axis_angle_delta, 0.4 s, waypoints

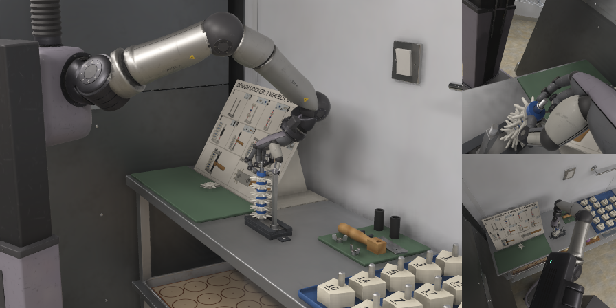R 314 -405 126, -37 -3 -93, -6 100 -1, 14, tips 14 21 91, 15 56 92, 6 38 53, -8 36 47. Base. Camera -977 -1277 593, 78 58 -26, 60 -80 0

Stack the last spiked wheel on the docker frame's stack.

position: 4.1 3.8 2.6; rotation: -0.01 -0.27 -0.96 2.6; gripper: 3.2; thumb: -0.2 -1.2 0.0; index: -0.2 1.3 -0.1; middle: 0.0 0.0 0.5; ring: 0.0 -0.2 0.5
base: 0.0 0.0 0.0
